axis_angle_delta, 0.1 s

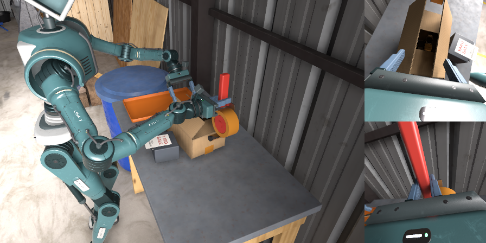R 630 -276 1099, 96 29 -2, 29 -96 3, 22. L 540 5 970, 19 -62 -76, -96 -29 0, 100. Base. Camera 272 -1116 1609, 18 81 -56, 97 -23 -1

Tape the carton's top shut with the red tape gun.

right position: -0.2 0.4 -3.2; rotation: -0.90 0.05 -0.44 0.2; gripper: 0.0
left position: 0.2 -0.7 -3.5; rotation: -0.94 -0.35 -0.03 3.5
base: 0.0 0.0 0.0
